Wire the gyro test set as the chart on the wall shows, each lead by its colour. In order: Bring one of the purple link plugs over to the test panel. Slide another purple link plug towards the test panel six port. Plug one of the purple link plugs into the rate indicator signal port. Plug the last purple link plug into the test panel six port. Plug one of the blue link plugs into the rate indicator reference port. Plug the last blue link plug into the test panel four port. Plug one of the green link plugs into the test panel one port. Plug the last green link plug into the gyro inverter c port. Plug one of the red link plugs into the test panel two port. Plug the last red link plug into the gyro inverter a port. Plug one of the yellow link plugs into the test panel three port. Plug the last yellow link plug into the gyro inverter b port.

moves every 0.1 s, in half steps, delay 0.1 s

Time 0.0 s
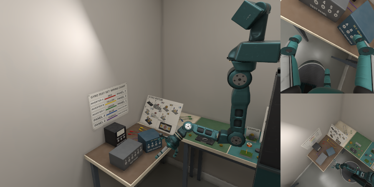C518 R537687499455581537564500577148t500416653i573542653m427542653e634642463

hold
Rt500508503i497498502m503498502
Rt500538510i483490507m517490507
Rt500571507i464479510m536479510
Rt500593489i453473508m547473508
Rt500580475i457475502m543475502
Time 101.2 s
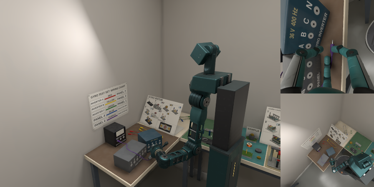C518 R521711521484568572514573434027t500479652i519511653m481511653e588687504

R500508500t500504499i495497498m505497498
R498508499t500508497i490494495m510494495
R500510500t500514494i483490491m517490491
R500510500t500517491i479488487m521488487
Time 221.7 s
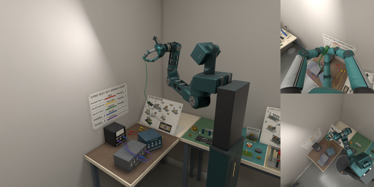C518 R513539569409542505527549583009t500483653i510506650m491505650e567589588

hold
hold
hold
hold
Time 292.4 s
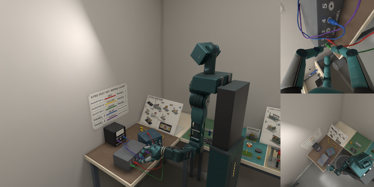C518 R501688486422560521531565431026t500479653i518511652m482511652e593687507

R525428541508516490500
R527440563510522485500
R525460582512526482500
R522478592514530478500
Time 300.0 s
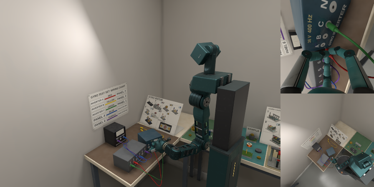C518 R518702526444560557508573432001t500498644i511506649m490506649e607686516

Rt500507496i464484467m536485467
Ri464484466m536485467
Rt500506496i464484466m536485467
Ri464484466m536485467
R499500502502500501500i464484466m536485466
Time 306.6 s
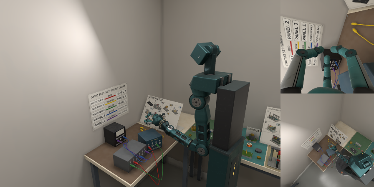C518 R512672590428527563502593463023t500480652i517510653m483510652e601687502

R499542602495484468500
R497554597489482466500
R497564592483482465500
R494570581479482468500
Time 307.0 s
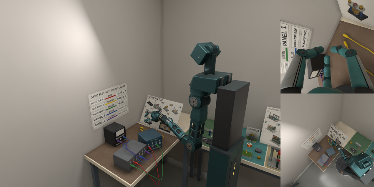C518 R511685612430552549533585458023t500480652i517510653m483510652e589686518

R491576570475482470500
R488574555475486475500
R485566540478490481500
R487554525487494491500
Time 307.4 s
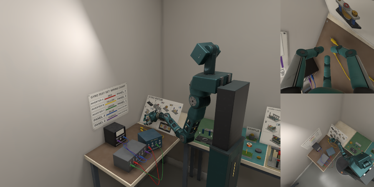C518 R508701623435569532550570449023t500480652i517510653m483510652e582682534

R488542514
R493524505
R496508503
hold
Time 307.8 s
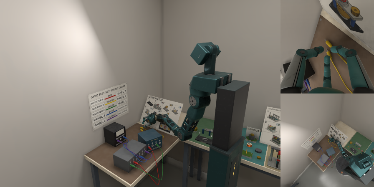C518 R507705624435570532550570449023t500480652i517510653m483510652e581681537

hold
hold
R489506508
R477512517
R471514523
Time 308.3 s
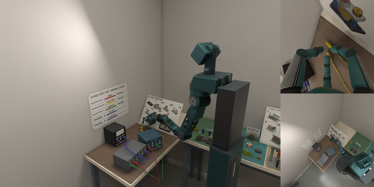C518 R505706626435570532550570449023t500480652i517510653m483510652e580680539

R474514522
R481514517
R491516509
R496514503
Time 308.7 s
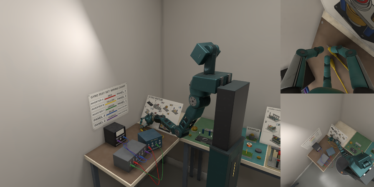C518 R501710629435570531550570449023t500480652i517510653m483510652e577677543

R498512499t500499500i499500499
R500508500t500503499i495497498m504498498
R500508500500498500500t500501500i498499500m501499500
R500508500t500504499i495497498m505497498
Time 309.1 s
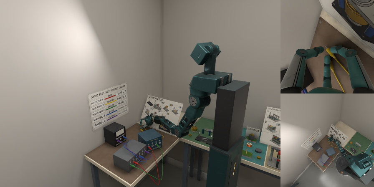C518 R500712629435569531550570449019t500482652i515508652m485509651e576677544

R500508500t500511495i486492492m514492492
R500508500t500521489i475485482m525486483
Rt500523485i471483476m529483477
Rt500514492i473485479m526485480
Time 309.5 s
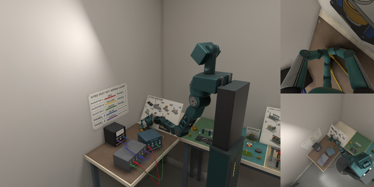C518 R501713629435569531550570449000t500500642i510506649m490506649e576677544

Rt500503499i477487483m522487484
Rt500496503i484491489m516491490
Rt500491505i491495495m508495496
Rt500501499i479488485m520488486
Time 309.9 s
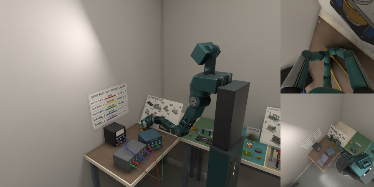C518 R501713629435569531550570449002t500495645i510506650m490506649e576677544

Rt500513491i468481471m532482472
Rt500516488i467481470m532482471
Rt500512491
hold
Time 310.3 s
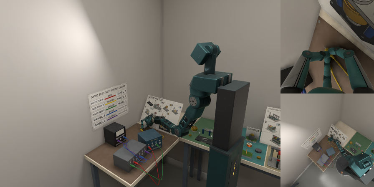C518 R501713629435569531550570449000t500501642i510506650m490506649e576677544

Rt500509493
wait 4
R500496500
R500488500
R499478502
R500474500
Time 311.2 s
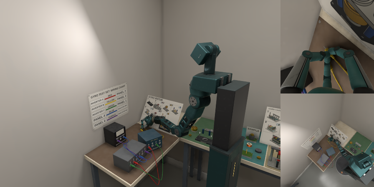C518 R501711630435570531550570449000t500501642i510506650m490506649e577677544

R500472500
R501476498
R500486500
hold
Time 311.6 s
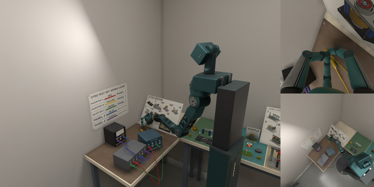C518 R501706629435570531550570449000t500501642i510506650m490506649e577677543

hold
R501492498502500501500
R499482497505500503500
R500472496510500503500
